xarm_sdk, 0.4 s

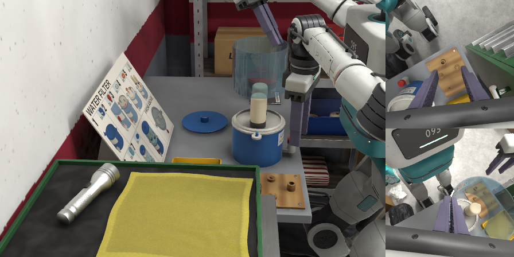R 338 -78 1114, -43 38 -82, 67 74 0, 4. L 317 203 973, 0 0 -100, 43 90 0, 53. Base. Camera 539 1204 1535, 3 -88 -47, -100 -2 -3
right.set_servo_cartesian([338.4, -77.5, 1114.4, -179.8, -34.9, 137.6])
right.set_gripper_position(29)
left.set_servo_cartesian([316.5, 202.8, 972.8, -179.8, 0.0, 154.2])
left.set_gripper_position(352)
base.move(0.0, 0.0, 0.0)

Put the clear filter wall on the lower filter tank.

right.set_servo_cartesian([337.2, -76.0, 1053.3, -180.2, -35.3, 137.9])
right.set_gripper_position(0)
left.set_servo_cartesian([316.7, 202.7, 973.0, -179.8, 0.0, 154.2])
base.move(-0.1, 0.0, 0.0)
